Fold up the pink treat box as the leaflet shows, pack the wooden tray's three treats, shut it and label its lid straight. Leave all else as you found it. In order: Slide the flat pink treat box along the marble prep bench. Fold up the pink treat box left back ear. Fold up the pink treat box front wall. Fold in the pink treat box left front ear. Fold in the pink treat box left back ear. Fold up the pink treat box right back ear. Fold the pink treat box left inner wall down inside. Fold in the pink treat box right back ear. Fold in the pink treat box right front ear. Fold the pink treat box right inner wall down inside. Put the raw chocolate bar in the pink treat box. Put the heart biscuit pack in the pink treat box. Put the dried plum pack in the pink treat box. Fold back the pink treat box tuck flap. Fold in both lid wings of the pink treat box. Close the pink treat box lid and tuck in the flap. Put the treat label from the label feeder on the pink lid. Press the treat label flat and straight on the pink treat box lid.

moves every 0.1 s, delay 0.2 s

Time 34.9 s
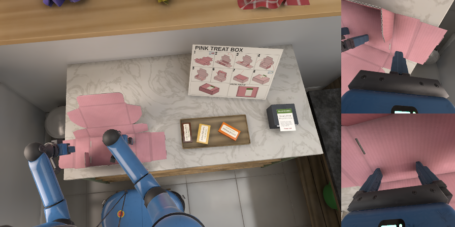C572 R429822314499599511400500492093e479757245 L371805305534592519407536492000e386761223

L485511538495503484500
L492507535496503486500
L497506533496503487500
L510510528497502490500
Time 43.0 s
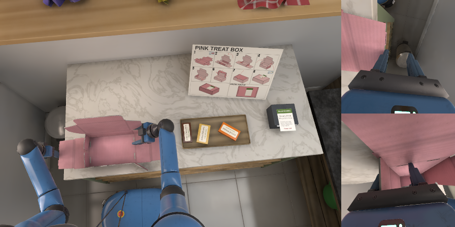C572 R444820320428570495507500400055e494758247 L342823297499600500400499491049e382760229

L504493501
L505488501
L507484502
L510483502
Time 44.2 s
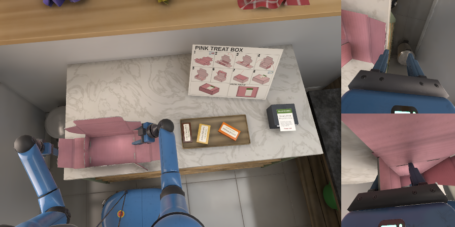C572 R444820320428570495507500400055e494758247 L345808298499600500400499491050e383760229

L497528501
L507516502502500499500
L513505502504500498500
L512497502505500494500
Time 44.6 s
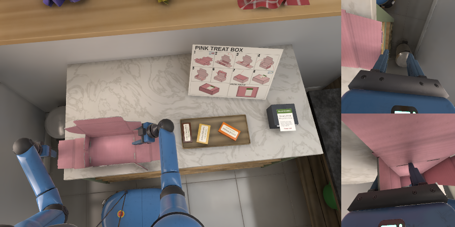C572 R444820320428570495507500400055e494758247 L340821297500600500400500491050e382760229

L510491502506499489506
L510486502507499484500
L512482502508499482514
L517479502509499482500
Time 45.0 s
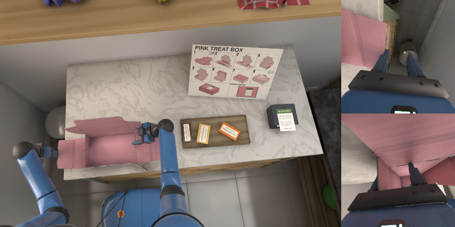C572 R444820320428570495507500400055e494758247 L344819298512599510401513490049e382760227

L521478502509498483506
L525477502507498484500
L529478503505498486500
L534481504503499488500
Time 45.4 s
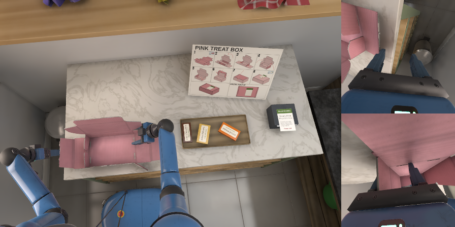C572 R444820320428570495507500400055e494758247 L351809298536590524408539491068e383761225

L537484504502500490500
L540489504501500492500
L541495504500501494500
L540501505
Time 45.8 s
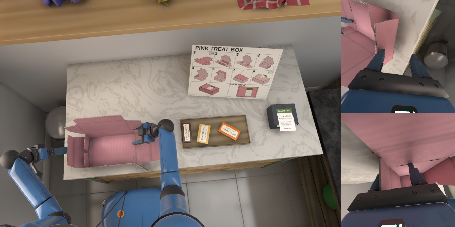C572 R444820320428570495507500400055e494758247 L366801300550582529416554492068e387761220

L537505505
L532507504500500501500
L527508503500500503500
L520507503500500505500
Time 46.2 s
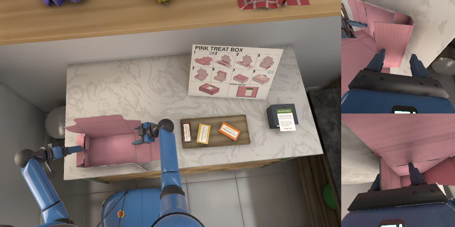C572 R444820320428570495507500400055e494758247 L382801301553580528418557493068e390761215

L514505502500500504480
L507503502500500502500
hold
hold
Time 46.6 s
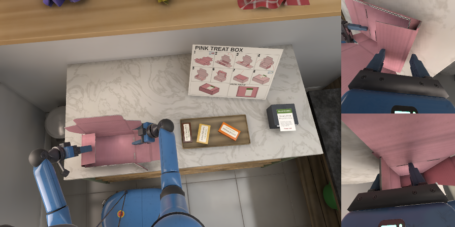C572 R444820320428570495507500400055e494758247 L390803302548583529415552492068e391761211

hold
L500501502500500501500
L500502502500500502495
L500506503501499505500
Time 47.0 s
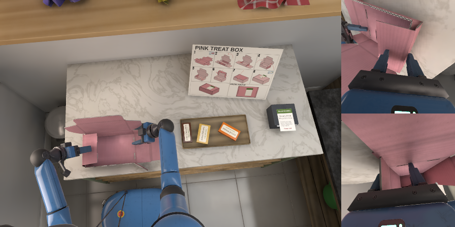C572 R444820320428570495507500400055e494758247 L390803302548583529415552492049e391761211

L500512505501498510494
L499515506502498515500
L499516508504498518495
L500518509506497520500
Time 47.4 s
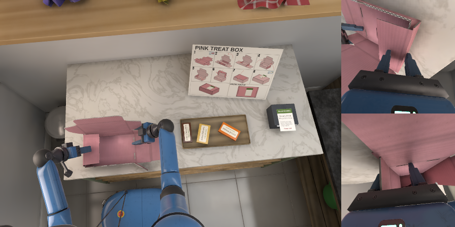C572 R444820320428570495507500400055e494758247 L390806302538587530410542492039e391761208

L500519510508497521500
L500520510509498522500
L501520509509499521492
L500513506507500513500
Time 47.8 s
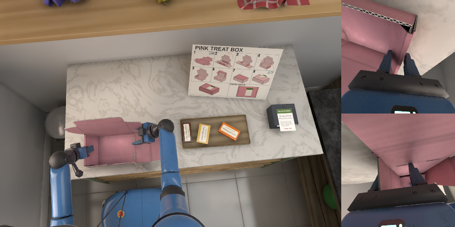C572 R444820320428570495507500400055e494758247 L391813305510591540402515491034e389760202

L498509503503500504490
L495507502500500501490
L493506501499499502490
L493504501499499502490
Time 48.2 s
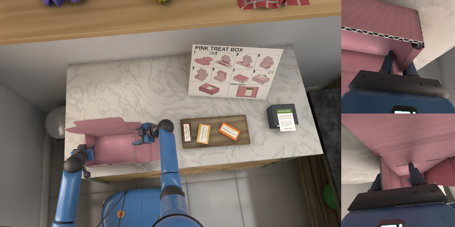C572 R444820320428570495507500400055e494758247 L390816307497588548400502491026e388759200

L494502502499500503490
L495500502499500503490
L495499502499499503490
L497500502499499504491
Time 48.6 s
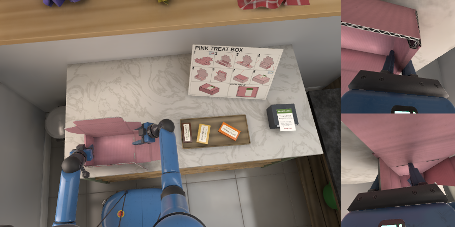C572 R445820320428570495507500400055e494758247 L389815307499588548400503492020e388759199

L498500502499500503492
L498500502499500502493
L498501502500500502493
hold
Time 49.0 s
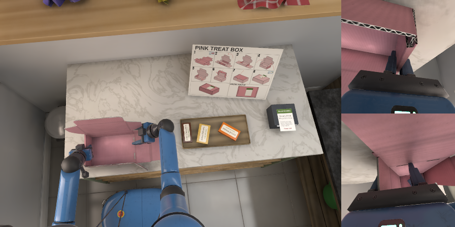C572 R444820320428570495507500400055e494758247 L389815307497588547400501491014e388759200

L499501502
hold
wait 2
L499506502500500501510
L499510502500500501508
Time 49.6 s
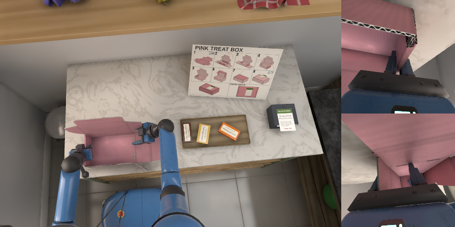C572 R444820320428570495507500400055e494758247 L389815307496588547400501491014e388759200

L499510502
L500511502
hold
L499503504500500500478
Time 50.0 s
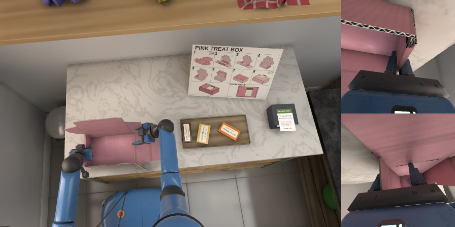C572 R444820320428570495507500400055e494758247 L388816306496588547400500491018e388759200

L500499501
L500498501
L500497501
L500496501
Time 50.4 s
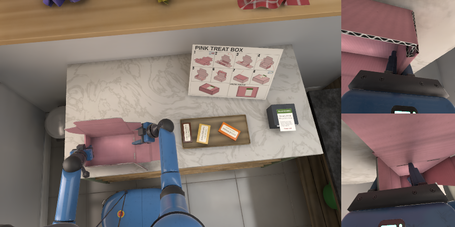C572 R444820320428570495507500400055e494758247 L388818307495588547400500491013e388759200

L500497501
L500497501
hold
hold
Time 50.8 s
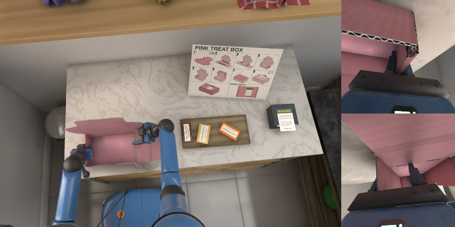C572 R444820320428570495507500400055e494758247 L388817307494588547400499491013e388759200

hold
L500500501500500498507
L500503501
L499506501
L500508501
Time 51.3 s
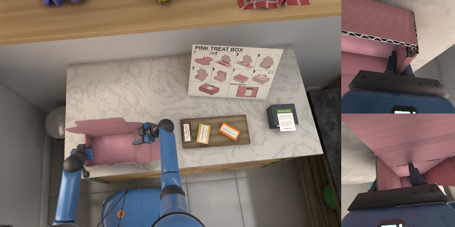C572 R444820320428570495507500400055e494758247 L388817307494588547400499491013e388759200

L500509501500500500507
R500512498501500498533 L500512501500500500510
R500508497 L500513500500500500503
R501504496502500498539 L500508502500500500497
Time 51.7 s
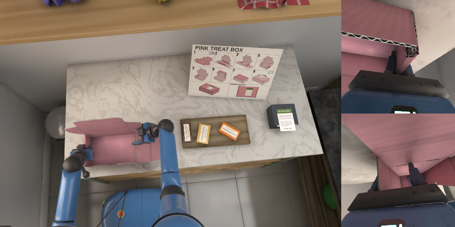C572 R444820320428570495507500400055e494758247 L388819306496588547400500491021e388759200

R508498499 L500508502
R519492504 L499508503
R531485506 L499509503501500501497
R539481505
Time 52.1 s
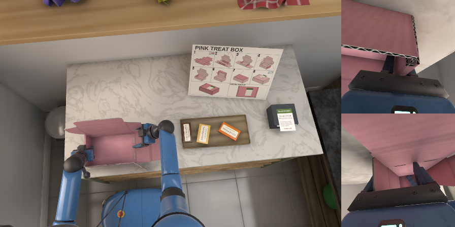C572 R447819319429571496507501400092e495759244 L388820306496589546400500491020e388760200

R540479505
R535480505 L499509503502500500500
R521488504
hold
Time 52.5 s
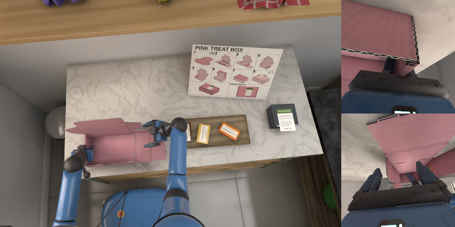C572 R464810321429571497507502400094e498759244 L388820306496589545400500491017e388759201

R500501502
hold
hold
hold
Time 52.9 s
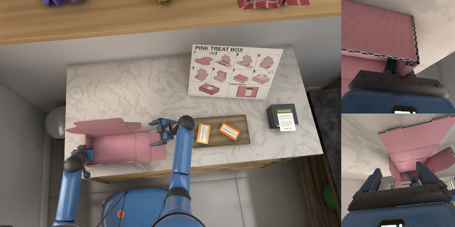C572 R467808321429571496507502400094e499759245 L388820306496589546400500491017e388759201

hold
hold
R498501504
hold
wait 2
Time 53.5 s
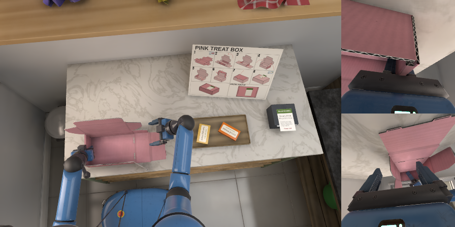C572 R467808322429571496507502400094e499758245 L388820306496589546400500491017e388759201

R499502501493510498486 L499504504502500500483
R499502501487521497473 L499499504
R499501500485525496500 L500501504
R499501499484525496460 L500504502
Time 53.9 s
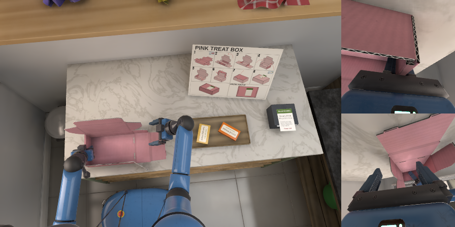C572 R467808322431572500491492401094e498759243 L388820307496589546400500491017e388760200

R500501498485524496500 L500505501
R500501498485524496460
R500501498484525496472
R500501499485525496472
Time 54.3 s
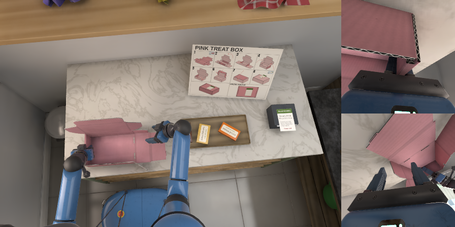C572 R467808321438578508454472416054e497760237 L388820307496588547400500491013e388759201

R500502499485524496500
R500502498484524496486
R501501498484524496500
R501501500484524497487
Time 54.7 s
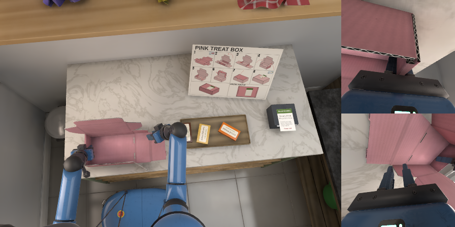C572 R467809320446584511426459447012e496761234 L388820307496588547400500491013e388759201

R500503508483522501500
R499504517482518505500
R497506525484509511500
R494507532488500516500
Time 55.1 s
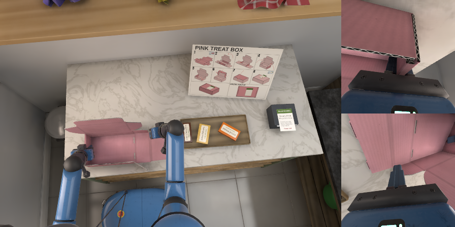C572 R467810323449586505415450486000e496760240 L388820307496588547400500491013e388760201

R488505526492498514500
R478504508
R476505488502501499500
R485505473505503495500
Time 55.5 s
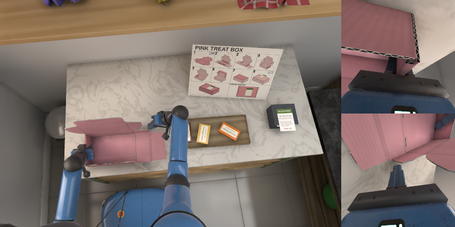C572 R461812332434575494425434494000e497755257 L388820307496588547400500491013e388759200

R490506466506504492500
R484507468508505490500
R477508474509506490500
R471508481510506489500
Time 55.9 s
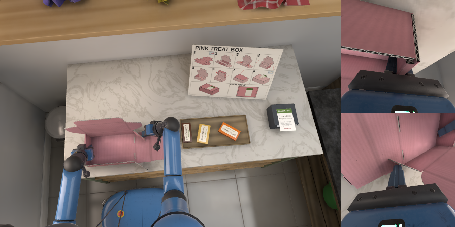C572 R455815319443582506418443493000e495760237 L388820307496588547400500491013e388760201

R467507491512506488500
R465506501515506488500
R468504510515506488500
R474502516514505489500
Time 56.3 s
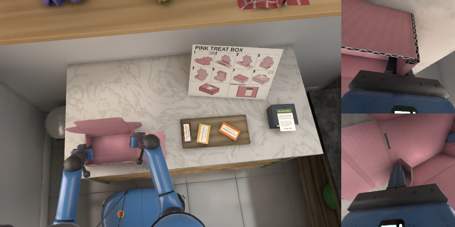C572 R441818315460588527408461492000e495761226 L388820307496588547400500491013e388760201

R482500516511503493500
R492499508505501497500
R499496496
R502489479
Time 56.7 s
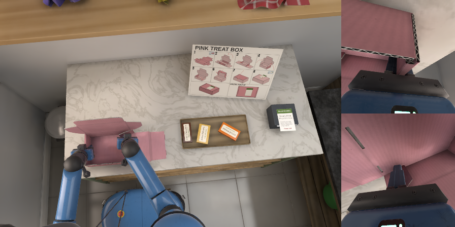C572 R433818320472586542404473492000e493761229 L388820307496588547400500491013e388759201

R508479471496498500500
R518470474490497499500
R525466476484496497500
R531468472482495495500
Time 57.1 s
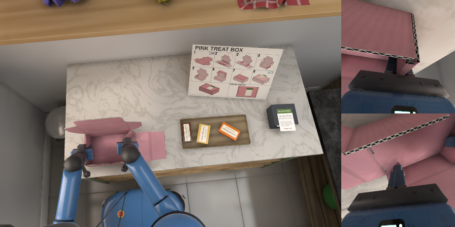C572 R437809309472589536404473491000e497761222 L388820307496588547400500491013e388760201

R533476464483496493500
R531488452486497490500
R524502445492498489500
R512517445500500490500
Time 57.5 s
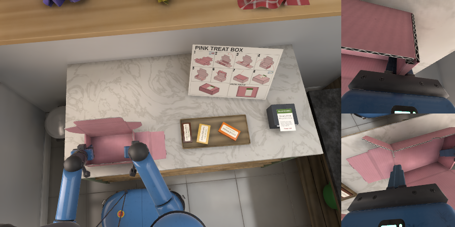C572 R451798293480597513402481491000e499761218 L388820307496588547400500491013e388759201

R504529458501500491500
R502539483494499492500
R505539506489500493500
R512526522491500495500 L499505500500500500500
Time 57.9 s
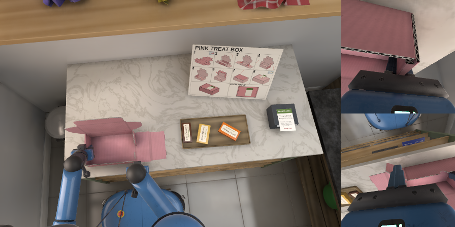C572 R455810276494599509401495491000e508759209 L388820307496588547400500491013e388760201

R514514530494499497500
R510508535
R501504537500500499500
R489501536
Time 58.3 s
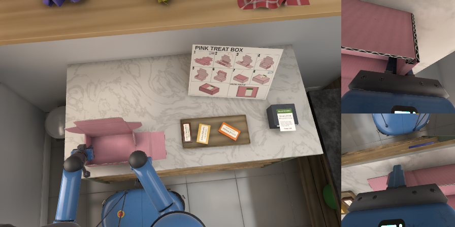C572 R459818288499600499400499491000e499761219 L388820307496588547400500491013e388759201

R478499530
R468499521
R464499509
R463499497
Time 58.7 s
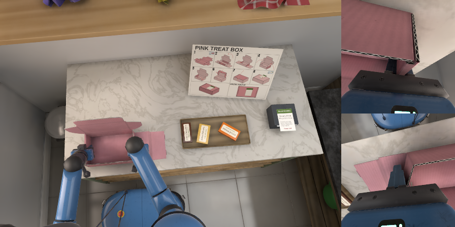C572 R451819300500600500400500491000e491761232 L388820307496588547400500491013e388759200

R467500487
R475501482
R485501484
R494501492
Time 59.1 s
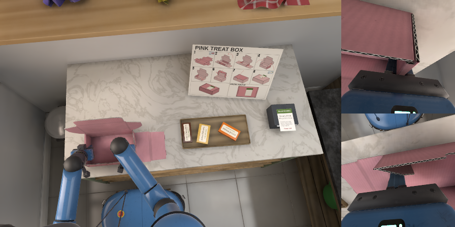C572 R437819296500600500400500491000e488760234 L388820307496588547400500491013e388759201

R498496504500500501500
R499487517501500502500
R502474522503500503500
R510461517507501506500
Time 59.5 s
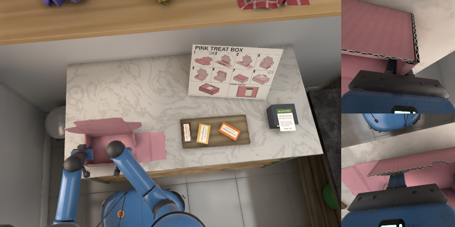C572 R435816297499600501400499491000e487760235 L388820307496588547400500491013e388759201

R523459511508501507515
R539470510507500505500
R551484512505500502535
R557495513503500500500
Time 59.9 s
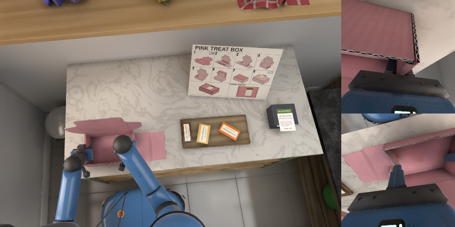C572 R445800303490599512401491491000e492761230 L388820307496588547400500491013e388759201

R560502513502500499540
R560505513501500498536
R557510512499500496525
R553520509495500495500
